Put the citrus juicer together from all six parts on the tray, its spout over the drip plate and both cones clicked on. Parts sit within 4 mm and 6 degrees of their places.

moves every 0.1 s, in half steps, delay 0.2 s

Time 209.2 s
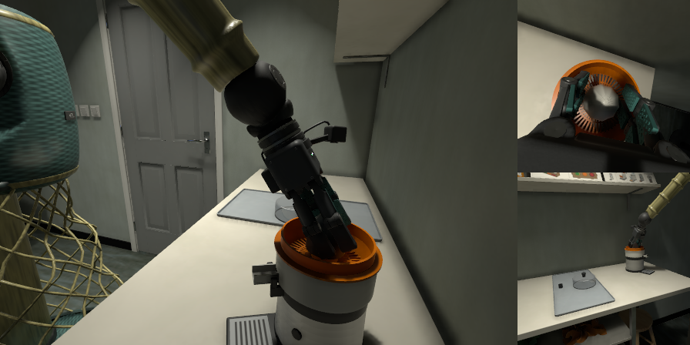C515 R531544329552584485473500404058e418412311

hold
hold
R498498501500500500512
hold
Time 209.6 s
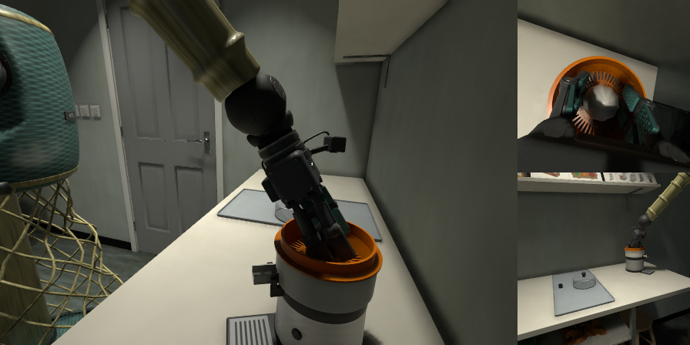C515 R531547329552584486473500404058e419414311

hold
hold
R499496503
R501484502
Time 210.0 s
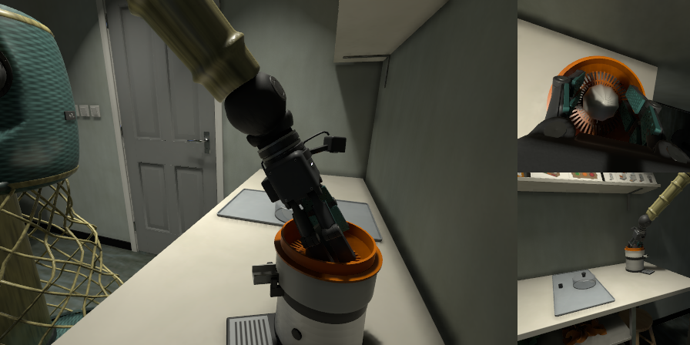C515 R531547329552585486474500404070e419414311

R501470502
R503456501
R503448501e482472502
R501456502
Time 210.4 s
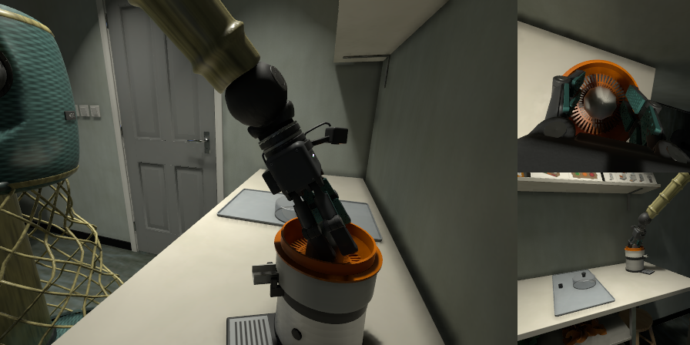C515 R532543329552585486473500404070e418413311

R501470502
R500488500
hold
R500498500
